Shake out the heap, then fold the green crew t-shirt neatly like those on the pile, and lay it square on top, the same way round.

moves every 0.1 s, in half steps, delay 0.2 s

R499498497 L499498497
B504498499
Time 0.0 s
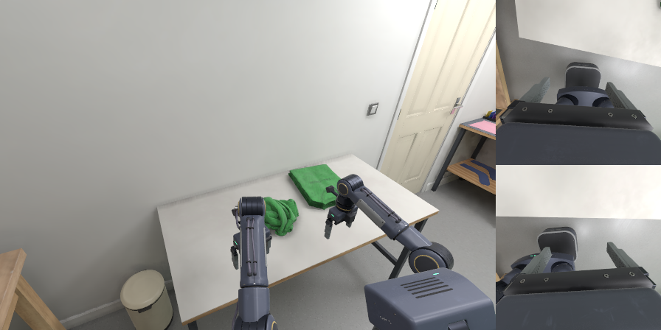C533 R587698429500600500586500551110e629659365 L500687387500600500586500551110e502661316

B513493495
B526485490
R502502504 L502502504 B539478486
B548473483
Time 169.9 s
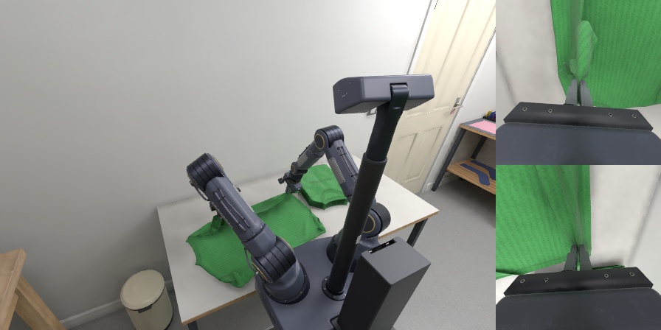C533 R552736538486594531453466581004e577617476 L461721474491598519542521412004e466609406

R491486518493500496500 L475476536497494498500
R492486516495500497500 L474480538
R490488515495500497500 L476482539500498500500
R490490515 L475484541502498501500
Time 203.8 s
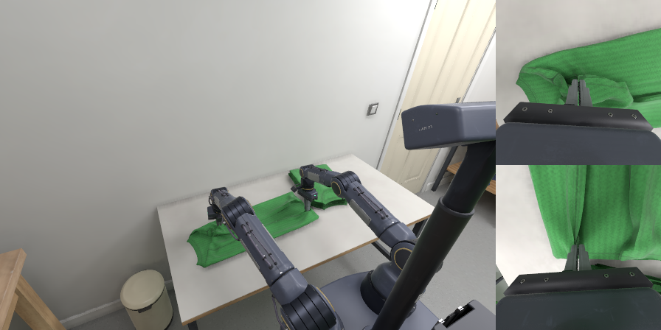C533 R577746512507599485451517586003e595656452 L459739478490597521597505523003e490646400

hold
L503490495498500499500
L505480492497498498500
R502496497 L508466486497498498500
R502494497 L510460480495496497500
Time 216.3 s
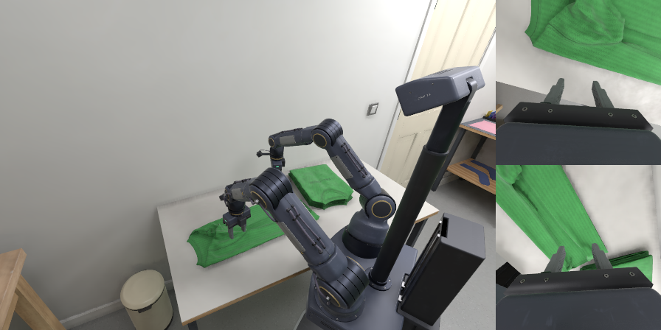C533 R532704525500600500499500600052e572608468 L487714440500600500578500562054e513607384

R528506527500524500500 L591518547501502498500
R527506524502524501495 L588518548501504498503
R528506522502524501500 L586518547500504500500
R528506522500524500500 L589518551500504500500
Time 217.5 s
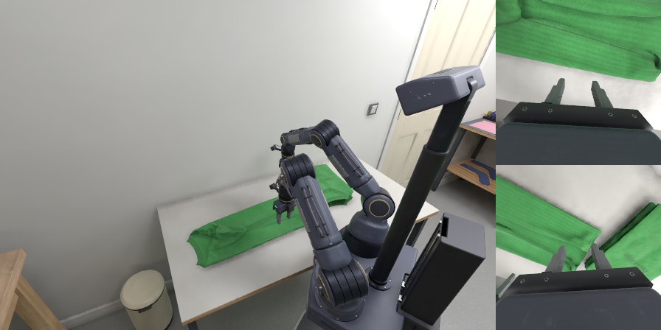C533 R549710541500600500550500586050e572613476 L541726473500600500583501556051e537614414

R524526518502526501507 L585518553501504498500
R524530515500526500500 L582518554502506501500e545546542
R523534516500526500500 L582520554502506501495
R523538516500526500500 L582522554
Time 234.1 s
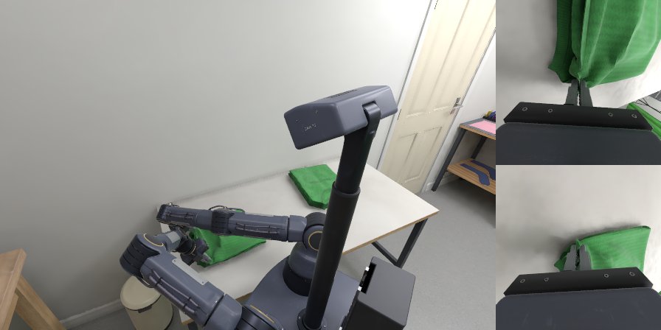C533 R426746475531586541576451544004e475672417 L452746429545587521575450544004e428643358

R504498500500500500514 L501498498500500500514
R504498500500500500511 L501498498500500500512
hold
R504498498 L503498499
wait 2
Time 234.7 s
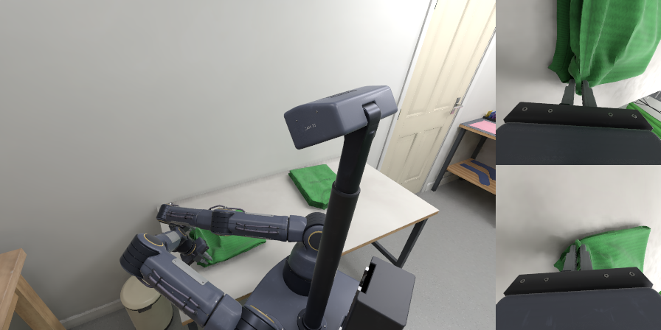C533 R426746475531586541576451544013e475672417 L452746429545587521575450544016e428643358

R503498499500500500516 L501498498500500500515
R501498498
R501498498500500500529 L499498497500500500529
R502496497 L499496497
R500494496500500500521 L497494498500500500528
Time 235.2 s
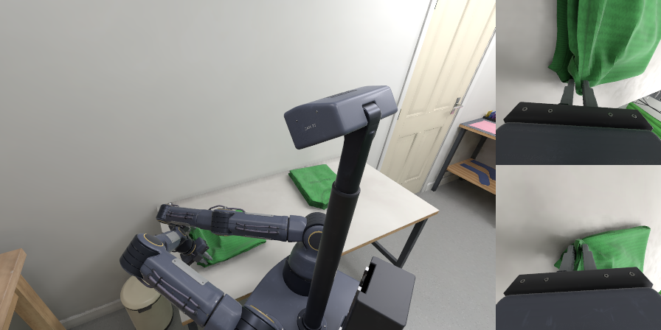C533 R426746475532586541576451544017e475673417 L452746429545587521575450544016e428643358

R498492496 L497492498
R498490496500500500504 L495490497500500500504
R494488494 L494488494
R492482490495500504500 L491484492499500506500
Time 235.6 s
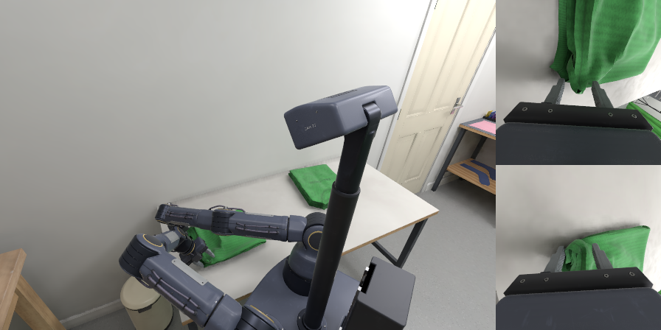C533 R425745474532586541576451544053e475673418 L451745428546587521575450544053e428642357

R491476488489502510500 L485476493494500513500
R492472486484504514503 L484474495490500520503
R494478487482504514500 L489478495491500522500
R496486491481504516500 L492488497492500521500
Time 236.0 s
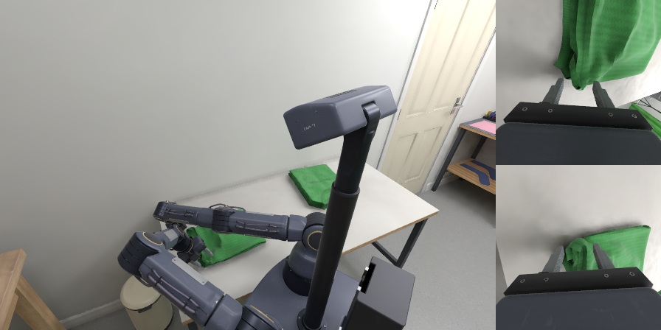C533 R423742473529588538577455545057e475671419 L449741427542589519577454545057e430638356

R500492493481504516500 L494494499490500520500
R504496493482504514500 L497498501491500518500
R506498494480504513500 L501498503491500518500
R508498495484502511500 L502498504493500515500
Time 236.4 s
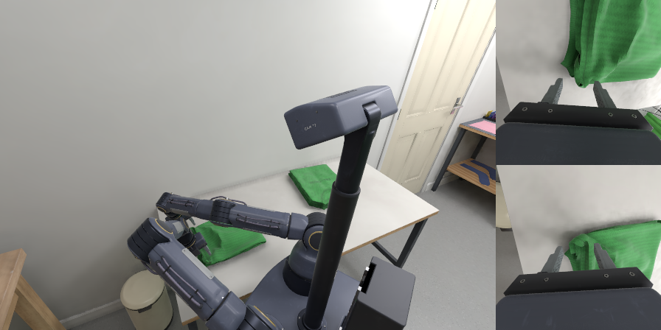C533 R421739471520595525583470548060e475662419 L446739427528595513582469547060e436630361

hold
R502498497498500503500
hold
hold
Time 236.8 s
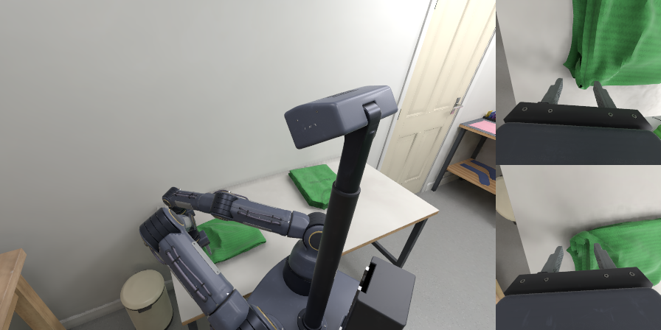C533 R422739470513598514585481549060e476656420 L446738428519598509585479549060e442627366

hold
R507500504500500500503 L507500500499500502503
R509502508497500501510 L511502502500500504510
R514506511494500501500 L516506505497500508500
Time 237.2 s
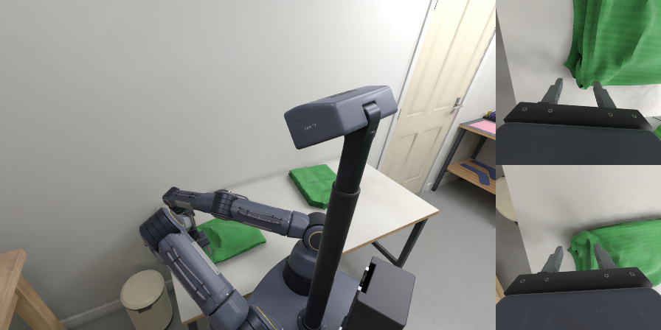C533 R422739470513598514585482549060e476656420 L446739428519598509585479549060e442627366

R514510511493500503513e502508515 L516512505496500510513
R510516506495502504500e498514511 L512516503495500508500
R506522501496502502500 L506520499497500505500
R503524499498500503500 L501522498500500504500
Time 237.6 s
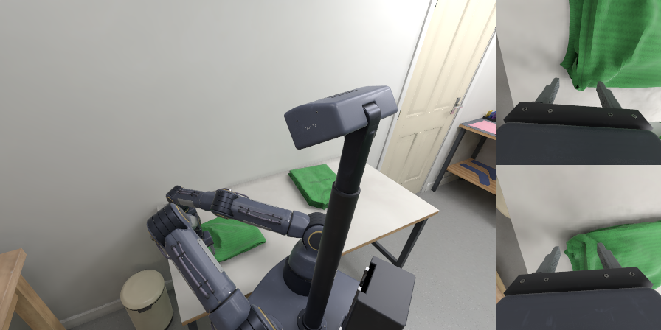C533 R424740473511599510586485549073e477656422 L449741428514599506586485549073e445627369

R501524498 L499526497
R499524497 L501524498
R499524497 L498524499
R499524497 L499526497
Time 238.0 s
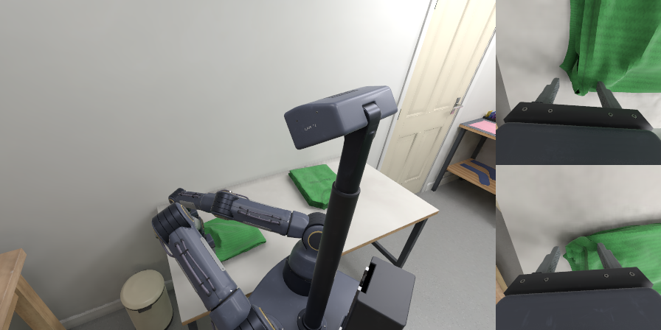C533 R424746473510599509586487549073e477658423 L449746428511599506586487549073e447629372

R499522497 L499524497e490524505
R499518497 L499518497
R500514496 L499514497
hold
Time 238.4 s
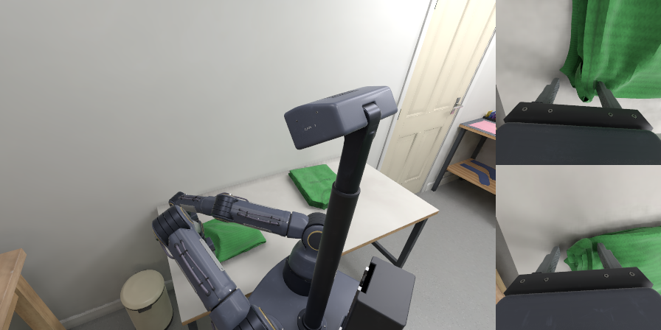C533 R423751472510599509586487549073e477663424 L449751428511599505586487549073e446633374

R501502498
hold
hold
hold
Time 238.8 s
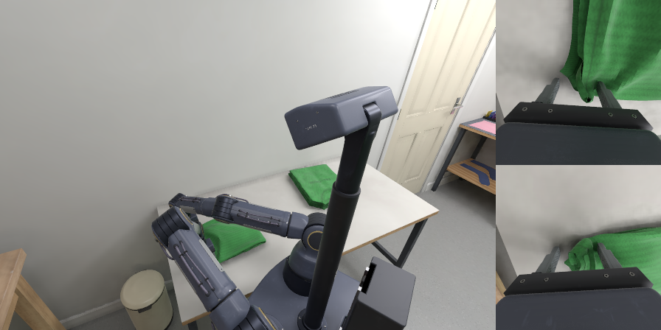C533 R423752472510599509586487549073e477664424 L449752428511599506586487549073e445634374

hold
R503502499500500500492 L501502498500500500492
R503502499500500500484 L501502498498500499484
R504502500 L503502499
R508502503501500498477 L506502501501500498476
R510500504502500497500 L508502503502500497500
R511502502502500497492 L506502501502500497488
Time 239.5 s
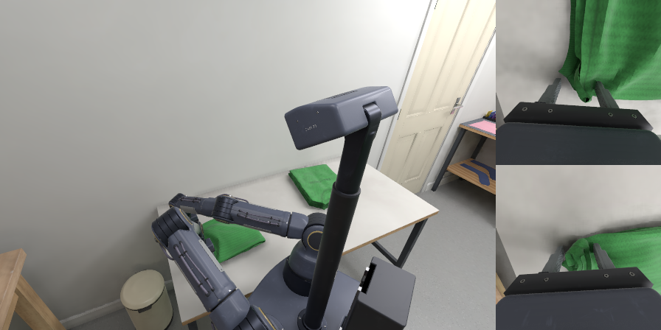C533 R424752473510599509586486549051e477665425 L449752428512599505586487549060e445634374

R511502502502500497500 L506502501500500496500
R510500504501500494491 L507502500501500494492
R511502505503502492500 L507502500501500494500
R510502504504502493492 L507504500503500495490
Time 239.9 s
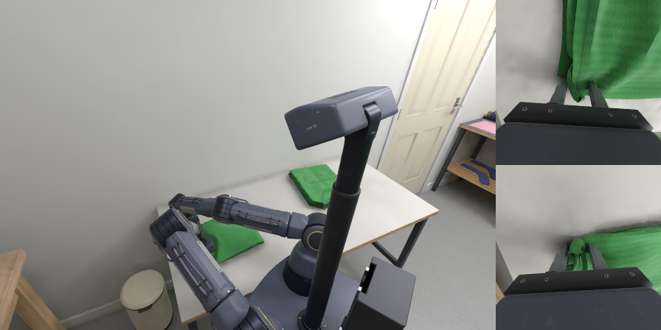C533 R425752473513599511585483549035e477665424 L450752429515599507586483549035e444635373

R512502503504500493500 L509502501504500493500
R512502503504500490490 L507502500504500490492
R511502505506500487500 L509504501504500486500
R511502505507500485493 L509504501505500484491
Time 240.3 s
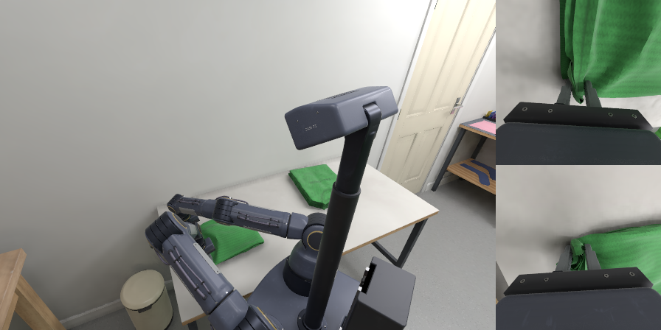C533 R427752474519597513584477548019e477668425 L451752430520597510585477548019e441636371

R513502506508500484500 L511504502508500484500
R513504501506500487495e522570540 L511506502508502484494
R516506501504500490495e519548526 L511506502505502489494
R518506502503500495500 L510508499501500494495
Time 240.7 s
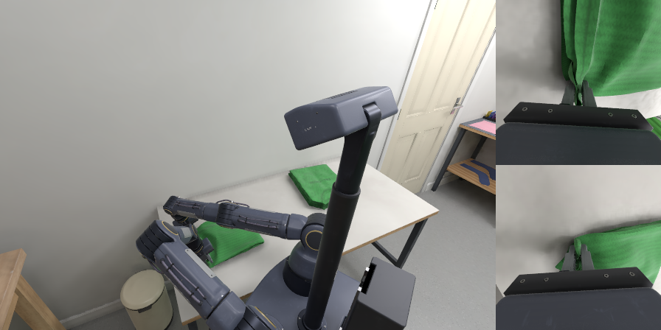C533 R428752475529594518581466547006e479676429 L452752431530594515582466547011e436640367

R515506502502500497500e502512501 L510508499499500497495
Re504516505 L508508498498500499495
hold
hold
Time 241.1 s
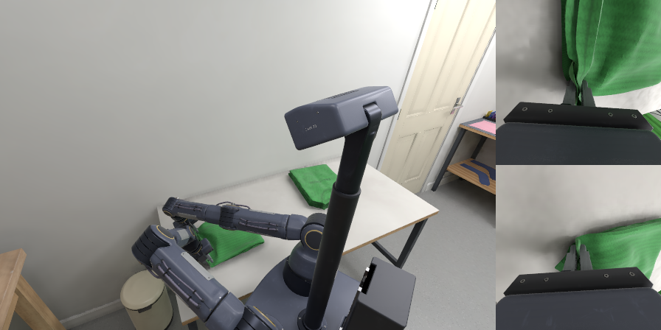C533 R429752475532593520580462547006e480681432 L453752431534593516580462546010e433643365

hold
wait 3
R505500503497502505514e487478480
R505492503494502510532e476452452
R503486499493500515500e474440446
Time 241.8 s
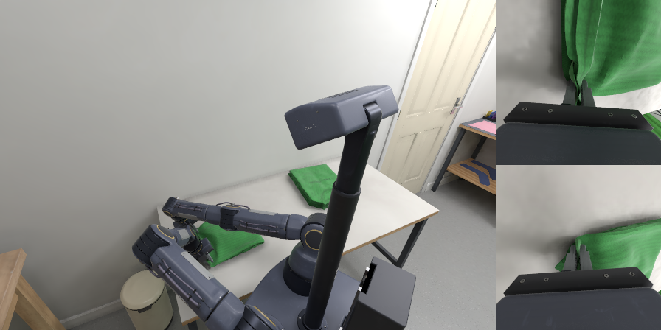C533 R429752475532593519580463547006e481682432 L453752431534593516580462546010e433642366

R498482496494500517540
R494480491494500517540
R493478489492500516539
R492480483492500516500
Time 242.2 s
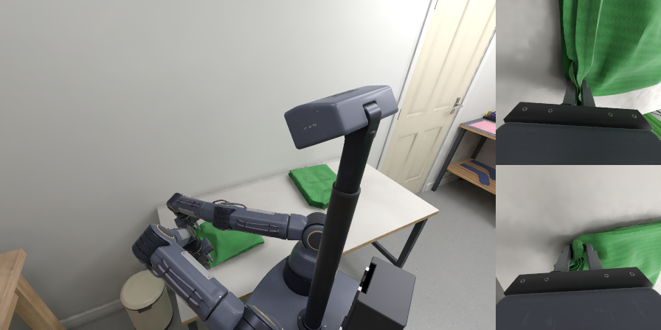C533 R429749475522597514584474548037e476671422 L453752431534593516580462546010e433642366

R494484480494500513514
R497490479496500510500
R498498480499500506500
R501504484498500503500
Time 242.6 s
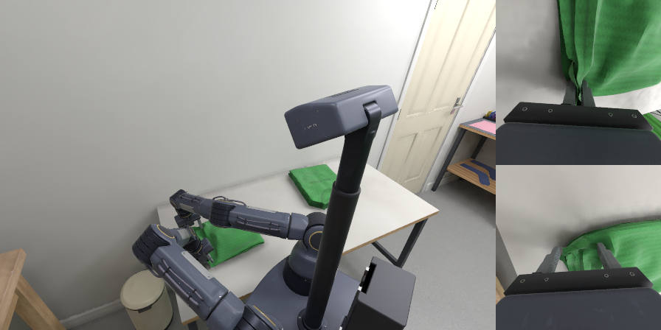C533 R427746472512599509586485549072e475662417 L453752431534593516580462546010e433642366

R500508488498500503500
R500514496
R499520497
R499522497
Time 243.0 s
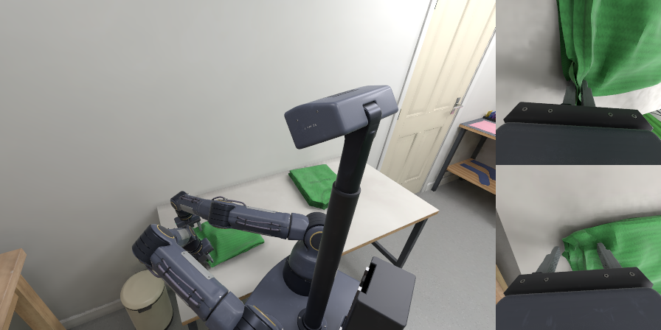C533 R426747469509599508586488549072e475660414 L453752431534593516580462546010e433642366

R501520498
R501516498
R501512498
R501508498
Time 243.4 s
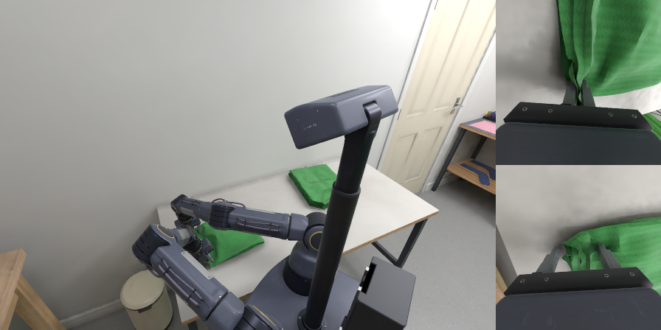C533 R426752469509599508586488549072e475663415 L453752431534593516580462546010e433642366

hold
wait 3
R503506499499500502491
R503508499499500502483
R506508501500500500500
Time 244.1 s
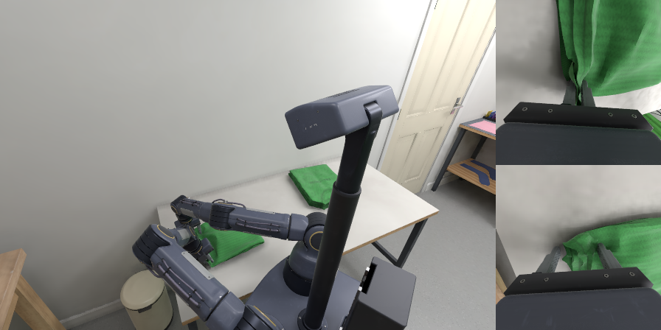C533 R426752469509599508586488549072e475664416 L453752431534593516580462546010e433642366

R510506504501500498474
R513506506502500497500
R516508508503500495464
R518508509503500495500
